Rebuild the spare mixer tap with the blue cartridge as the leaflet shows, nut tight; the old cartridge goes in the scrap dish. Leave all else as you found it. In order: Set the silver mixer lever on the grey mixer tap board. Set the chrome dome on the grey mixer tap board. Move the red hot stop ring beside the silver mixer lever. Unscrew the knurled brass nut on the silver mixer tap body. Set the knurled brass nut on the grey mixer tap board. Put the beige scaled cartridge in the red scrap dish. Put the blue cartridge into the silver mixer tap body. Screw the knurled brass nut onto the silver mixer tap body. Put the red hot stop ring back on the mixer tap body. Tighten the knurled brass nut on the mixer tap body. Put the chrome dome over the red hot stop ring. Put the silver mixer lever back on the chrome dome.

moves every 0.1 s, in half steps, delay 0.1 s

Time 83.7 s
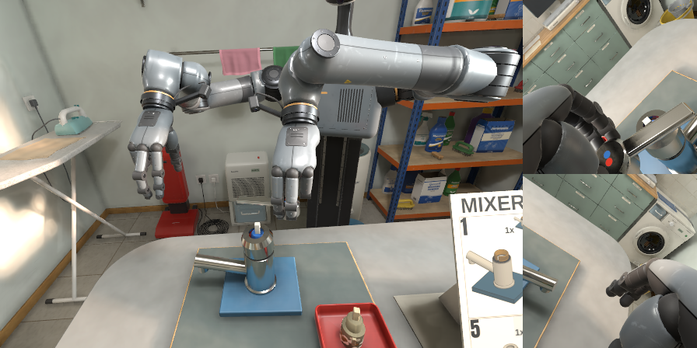C528 R447559361500600500487500401094t516492623i529602625m506602625r487540566e439540470 L501559337500600499513501599038t517483624i526429625m506429625r487458557e593517376

L453498482497480501500
L476514490497484501500
R499498502 L491512495497490501500
hold
R502500501 L503500499
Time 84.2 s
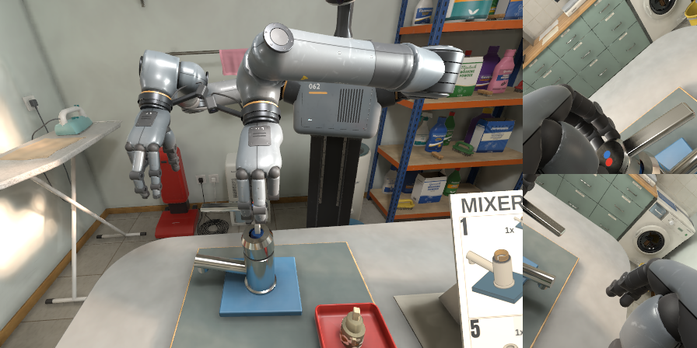C528 R446559361500600500487500401094t516492623i529602625m506602625r487540566e439540470 L494560334500600498501502600038t517483624i526429625m506429625r487458557e582516380

hold
hold
hold
L500508500
L502518501499500502500
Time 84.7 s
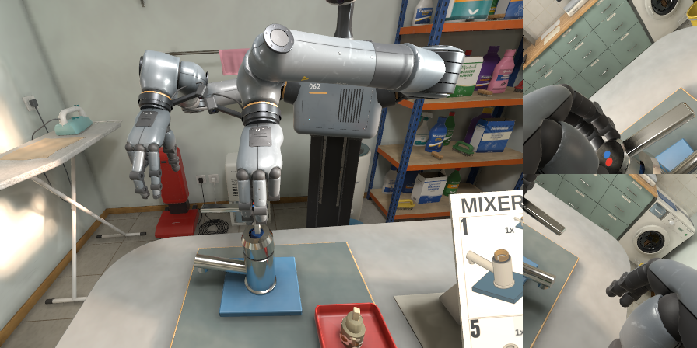C528 R447559361500600500487500401094t516492623i529602625m506602625r487540566e439540470 L494562334500600498501502600038t517483624i526429625m506429625r487458557e582517380

L503520499
L503516499
L500514500
L500512500
hold
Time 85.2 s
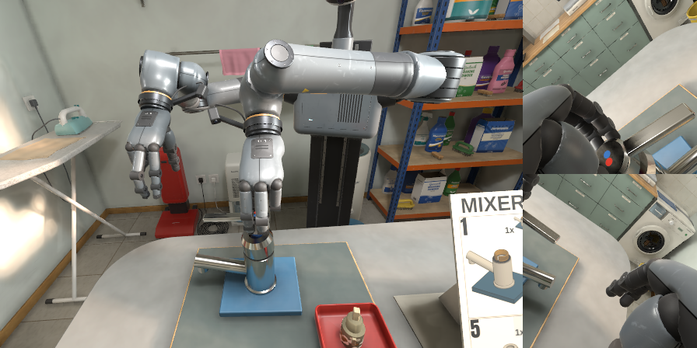C528 R447559361500600500487500401094t516492623i529602625m506602625r487540566e439540470 L494566334499600497501503600037t516483624i526429625m506429625r487458557e583519379

L499500502
hold
Lt504481496m500509496r500499500
hold
hold
L499506502
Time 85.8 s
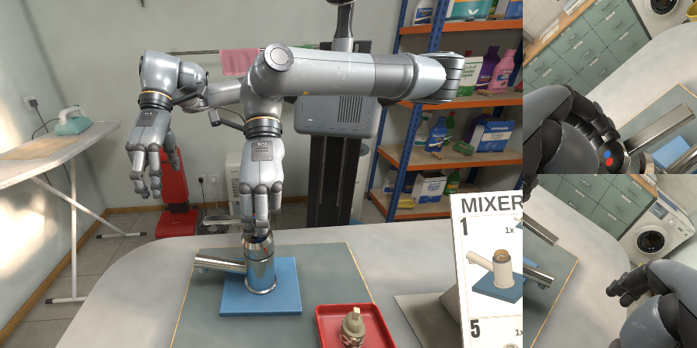C528 R447559361500600500487500401094t516492623i529602625m506602625r487540566e439540470 L494566334499600497501503600037t517483623i526429625m506429624r486457557e583519379

L499512502
L499514502
L500514500
hold
L500508500
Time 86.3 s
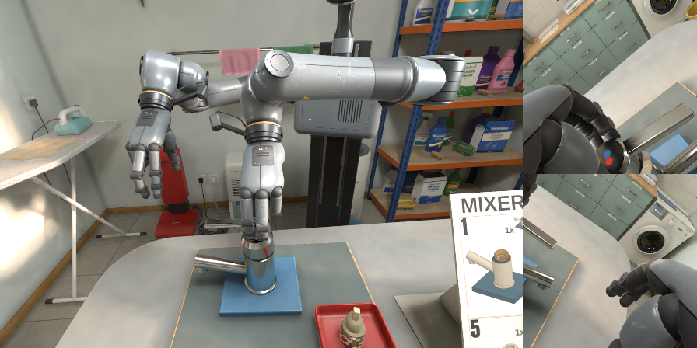C528 R447559361500600500487500401094t516492623i529602625m506602625r487540566e439540470 L494568334499600497501503600037t517483623i526429625m506429624r486457557e583520379

hold
hold
L498494499
L497480501
L497466501t502481497m500509498
L501458503
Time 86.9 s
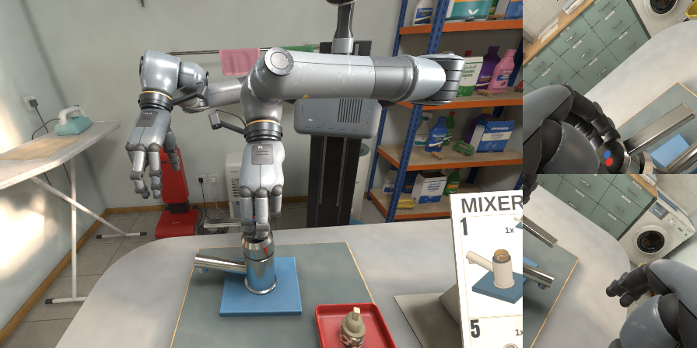C528 R447559361500600500487500401094t516492623i529602625m506602625r487540566e439540470 L494566334500600498501502600037t517483623i526429625m506429624r486457557e583518379

L507458504
L520466504
R503500499 L550478508
R506500497 L576488515
R522498489 L593496520
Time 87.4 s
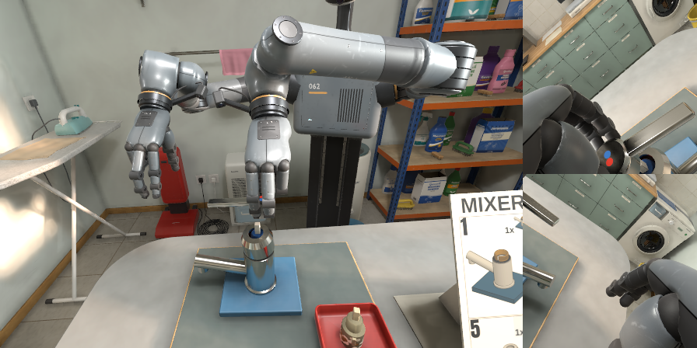C528 R446559361500600500487500401094t516492623i529602625m506602625r487540566e439540470 L501557336499600497501503600038t517483624i526429625m506430624r486457557e593514376

R541498479 L603500523
R561502467 L604504526
R580504457 L602506525e600506499
R590504451 L600506524
R594504448498500499500 L600506524
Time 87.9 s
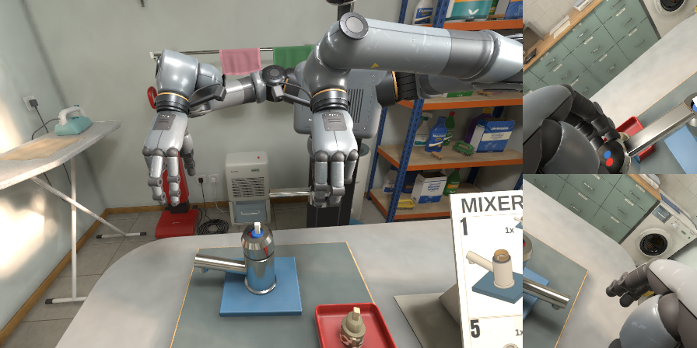C528 R465559351500600500487500401094t516492623i529602625m506602625r487540566e443543457 L531558343499600497501503600038t517483624i526429625m506430624r486457557e622514374

R595504449 L596506524
R592504451 L588504522
R589502452497500501500e540498438 L566502517
R581502455e543496441 L542502511
R559502466e534498457 L520502506t501480496
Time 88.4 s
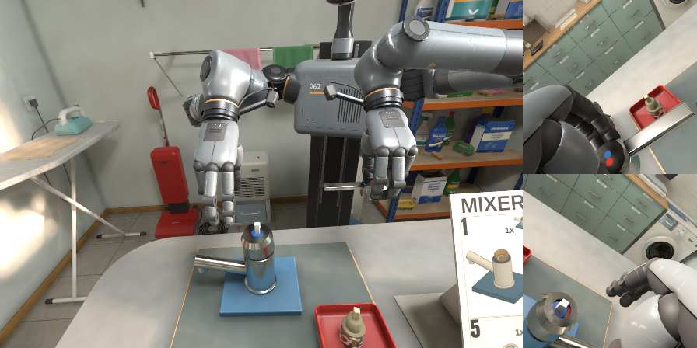C528 R490560337500600499487499401094t516492623i529602625m506602625r487540566e454544438 L552559347499600497501503600038t517483624i526429625m506430624r486457557e642514380

R539504478e523500474
R519502490e511500488
hold
R499498502
hold
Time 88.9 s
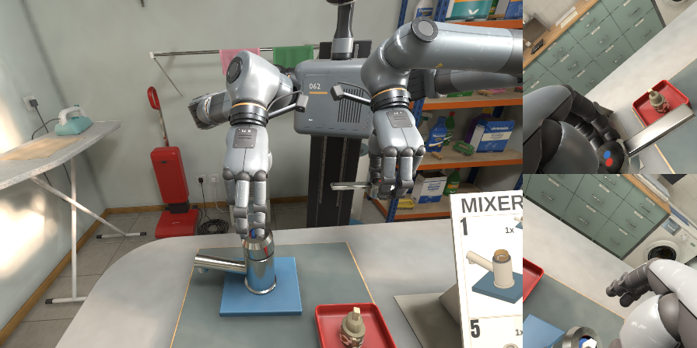C528 R495561333500600499487499401094t516492623i529602625m506602625r487540566e457543435 L552560348499600497501503600037t516483623i526429625m506429624r486457557e643514381

hold
L503498499
hold
hold
L499500502
hold
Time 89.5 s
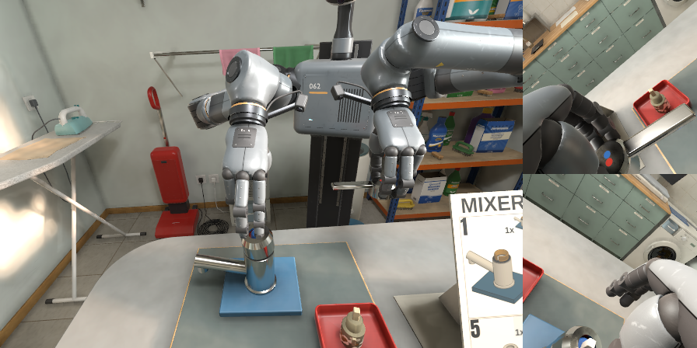C528 R495561333500600498487498401094t516492623i529602625m506602625r487540566e457543435 L553560348499600497501503600037t516483623i526429625m506429624r486457557e643514381

hold
hold
R497536501506500494500t500507500i500495500m500495500
R496570500512500486500t500513501i499490500m500489500
R496576500513502484500t500513500i499490499m500488500
R498558499508500489500t500511500i499491499m500488500
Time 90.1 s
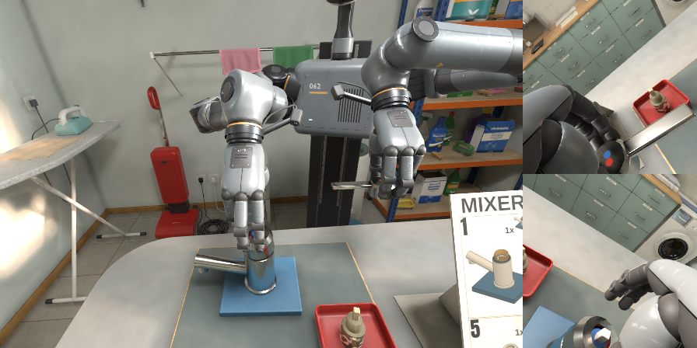C528 R494572334508600505487506401073t517503624i528592625m506592625r487540566e458548435 L553560348499600497501503600037t516483623i526429625m506429624r486457557e643514381

R500536500506500494500t500510500i499489500m500488500
R502518501t500512500i499487500m500488500
Rt500511500i499488500m500488500
Rt500498500m500493500
Rt501505499i500499500m500498499
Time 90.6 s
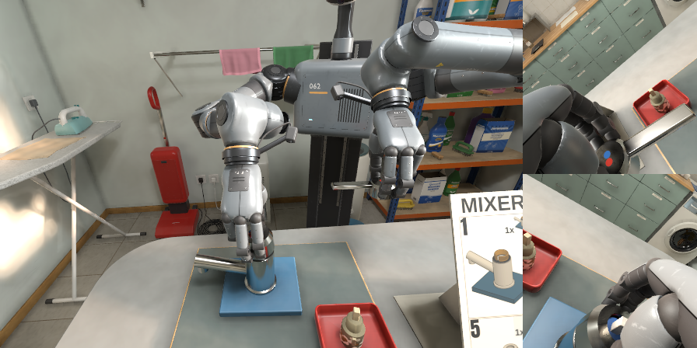C528 R495577333511599508487509401052t516511624i526579625m506579625r487540566e458550436 L553560348499600497501503600037t516483623i526429625m506429624r486457557e643514381

Rt502513498i500497499m500496498r500500497
Rt502520497i500495499m500494498
R499500502499500502500i500493499m500493498r500500497
R500498500494500506500t501519497i499489499m500489498r500500497
R502496501490500510500r500500497
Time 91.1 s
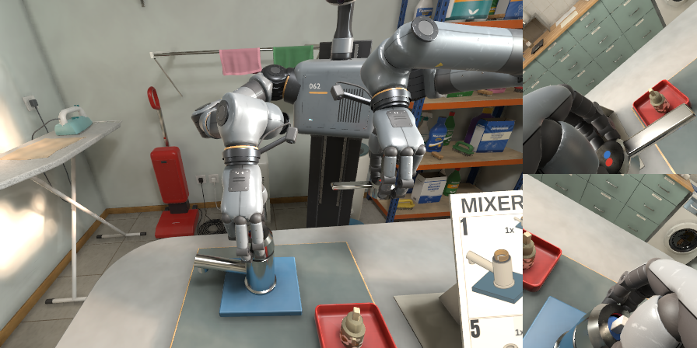C528 R495578334509599506487507401050t517513623i527580624m506580624r487540563e458551436 L553560348499600497501503600037t516483623i526429625m506429624r486457557e643514381

R502496501488500514500r500500497 Lt503480496
R501496503489500512500i499490499r500500497
R501496503494500508500
hold
Rr500501498
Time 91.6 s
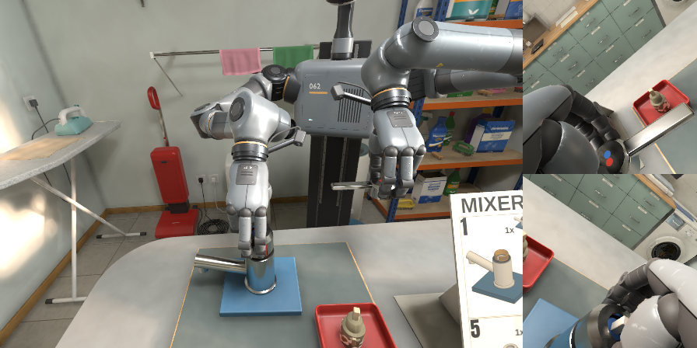C528 R495577334500600499486499401050t517513623i526579625m506579624r487540558e457551438 L553560347499600497501503600037t517483623i526429625m506429624r486457557e643514381

hold
R500500500
R500502500r500502499
R502506501
R502510501
R500514500
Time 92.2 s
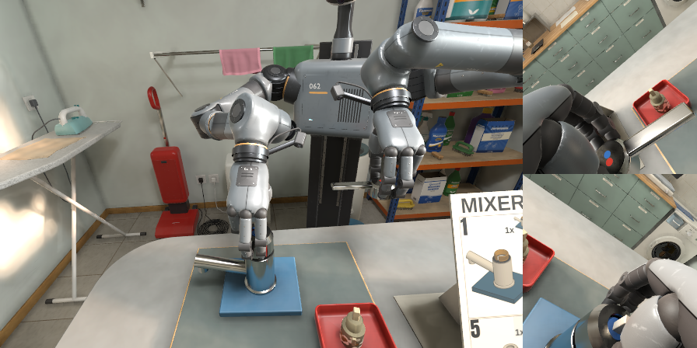C528 R495578334500600499486499401050t517513623i526579625m506579625r486543556e457552438 L553560347499600497501503600037t517483623i526429625m506429624r486457557e643514381

hold
R500504500
R500504500
R500504500500500500500
Rt501515499i500493500m500492499
Rt500505500i500498500m500497500
R500504500500498500500t500499500i500501500m500501500
Rt500499500i500501500m500501500
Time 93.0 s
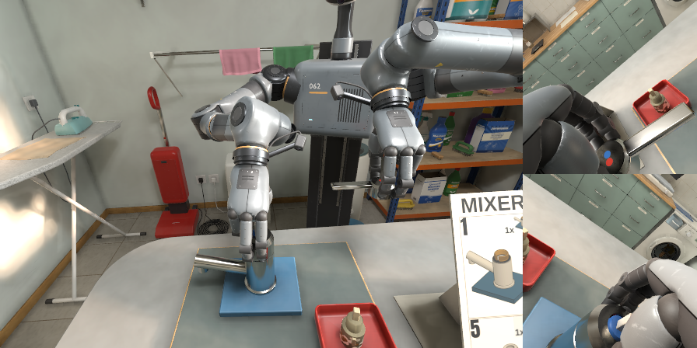C528 R495579334500600498487498401052t516512623i527580625m506580625r486543556e457552438 L553560348499600497501503600037t517483623i526429625m506429624r486457557e643514381

R500500500t500499500i500502500m500502500
R500480500t500498500i500502500m500502500e497484496
R500456500t500495500i501506500m500506500r500499502
R499440502t501489500i501510500m500511500r500499505
R498436504t501486500i501514500m500515500r500499505
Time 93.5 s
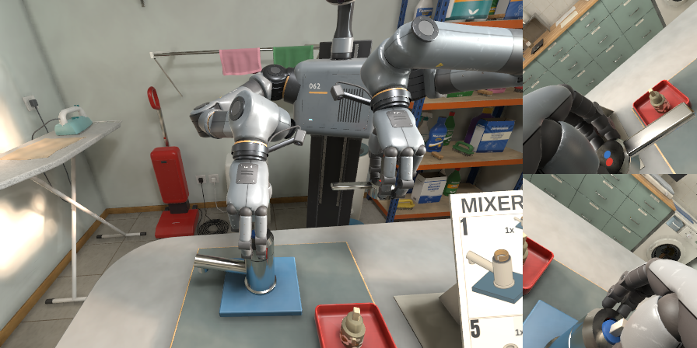C528 R495573333500600498487498401061t516507623i527585625m506585625r487542557e457548437 L553560347499600497501503600037t517483623i526429625m506429624r486457557e643513381

R486446509t501486500i501515500m500515500r500499505
R468462517502500501500r500499505 L496498500
R440478532r500499504 L481498497
R419484545r500499503 L464498492
R406488552 L440500486
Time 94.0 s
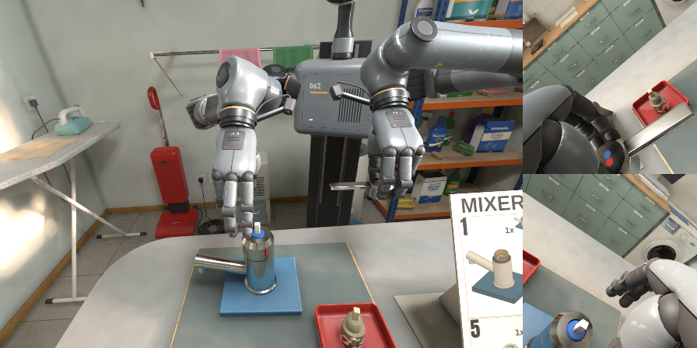C528 R483561340499600498487498401094t517491623i529602625m506602625r487540566e450545444 L549560346499600497501503600037t517483623i526429625m506429624r486457557e639514379

R403492555r500500501e456486570 L419500482
R401494554503502499500 L409500479
R404492553 L408500478499498502500
R412492550 L406498477
R418494547 L406498477
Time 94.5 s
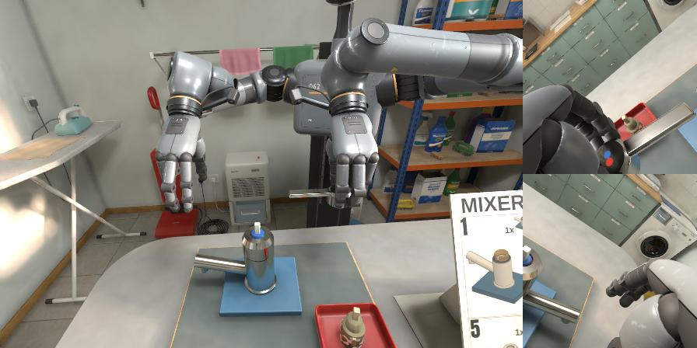C528 R456559355500600499486499401094t517491623i529602625m506602625r487540566e441542464 L524560341499600498500502600037t517483623i526429625m506429624r486457557e614515373

R438496535 L408498478
R458498523503500499500 L408500478
R481498510 L412500478
R495498502 L423498479
L442498485498498504500
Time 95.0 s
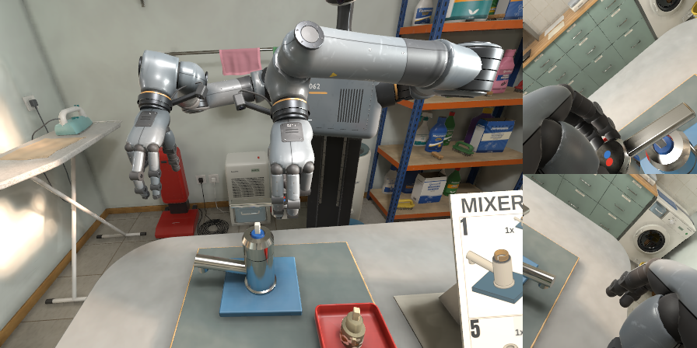C528 R446559361500600500487500401094t517491623i529602625m506602625r487540566e439540470 L502560336500600498500502600037t517483623i526429625m506429624r486457557e589516377

L462498491t501480497
L482498495
R501500503 L495498497
hold
hold
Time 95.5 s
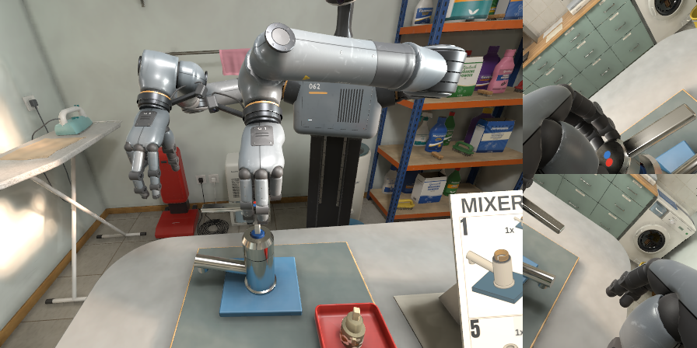C528 R446559361500600500487500401094t517491623i529602625m506602625r487540566e439540470 L494560334498600497499503600037t516483624i526429625m506429624r486457557e583516379

hold
hold
L502498501
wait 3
L500508500500502500500
L501518498
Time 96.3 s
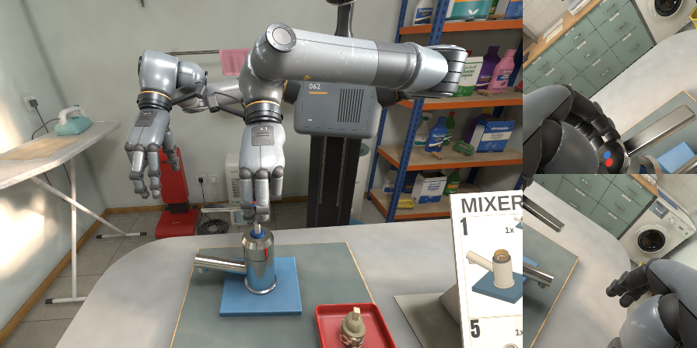C528 R446559361500600500487500401094t517491623i529602625m506602625r487540566e439540470 L494560334498600497499503600037t516483624i526429625m506429624r486457557e583517379

L501520498t503480496
L500516500
L499514502499502502500
L502512501
L503506499
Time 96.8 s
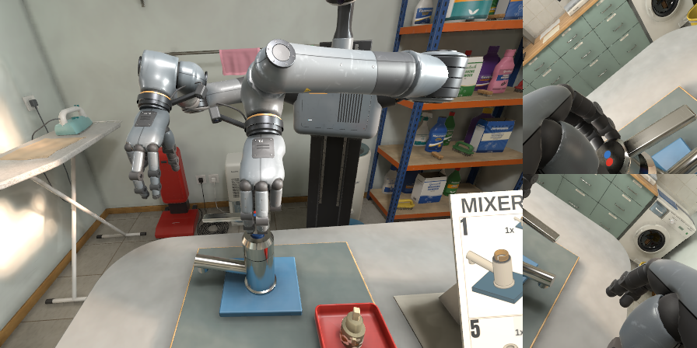C528 R446559361500600500487500401094t517491623i529602625m506602625r487540566e439540470 L494565334497600497501503600037t517483624i526429625m506429624r486457557e584519378

L500502500
hold
hold
L500506500
L500514500
